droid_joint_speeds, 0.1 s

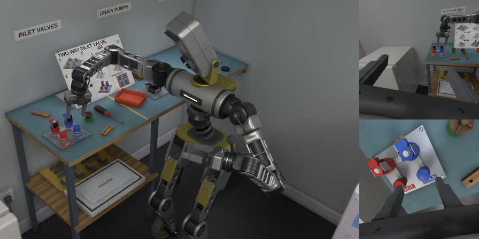R joints 84 87 -79 110 -96 90 129, 384 -440 119, 13 -9 -99, -95 27 -15, 60. L joints 16 48 19 115 -55 75 -60, 389 229 304, 28 -96 -7, -91 -25 -34, 110. Torso joints 427. Base. Camera 1265 823 1154, -66 -50 -57, -65 76 8

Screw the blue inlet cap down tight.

[0.06, 0.17, 0.19, 0.39, -0.26, -0.01, -1.43, 0.46, 0.00, 0.00, 0.00, 0.00, 0.00, 0.00, 0.00, 0.00, 0.000, 0.000, 0.000, 0.00]
